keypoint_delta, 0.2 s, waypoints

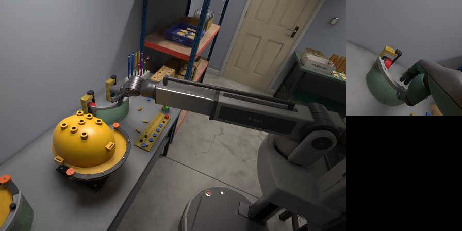R -179 633 777, -8 99 14, -68 -16 72, 20, tips 15 30 123, 24 65 123, 6 65 123, -9 31 78, -18 32 71. Base. Camera 782, 12 65 75, 98 -18 0

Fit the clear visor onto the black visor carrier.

R500513501496499502502501496t500500500i500500500m500500500r500500499l501500500 B500500500
